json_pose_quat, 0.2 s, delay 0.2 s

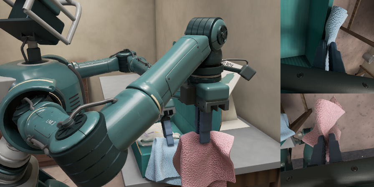R 388 -386 241, -1 0 -100, 0 -100 0, 8. L 399 -145 109, 1 -53 -85, -5 -85 53, 8. Base. Camera 148 -862 497, 22 93 -29, 97 -24 -4
{"right": {"position": [0.388, -0.386, 0.241], "rotation": [0.001, -1.000, -0.002, 0.004], "gripper": 0.008}, "left": {"position": [0.399, -0.145, 0.109], "rotation": [0.277, 0.960, -0.023, 0.011], "gripper": 0.008}, "base": [0.000, 0.000, 0.000]}

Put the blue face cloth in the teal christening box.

{"right": {"position": [0.387, -0.386, 0.241], "gripper": 0.004}, "left": {"position": [0.400, -0.105, 0.094], "rotation": [0.278, 0.960, -0.023, 0.010], "gripper": 0.004}}
